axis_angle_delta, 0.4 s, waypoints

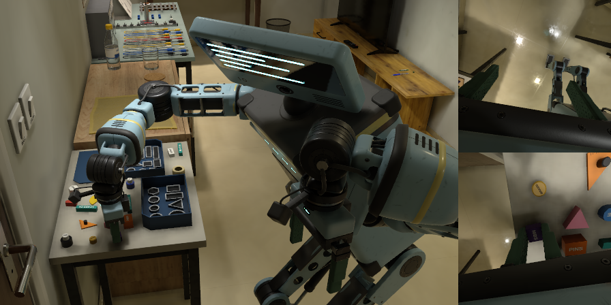R 563 -166 806, 0 0 -100, -1 -100 0, 23. L 297 361 1095, 0 0 -100, 0 -100 0, 110. Base. Camera 636 839 1641, -32 -80 -52, -93 37 0

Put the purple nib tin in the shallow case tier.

right position: -1.7 -3.4 5.2; rotation: 0.08 -0.15 -0.99 1.0; gripper: 0.0
left position: 0.0 0.0 0.0
base: 0.0 0.0 0.0
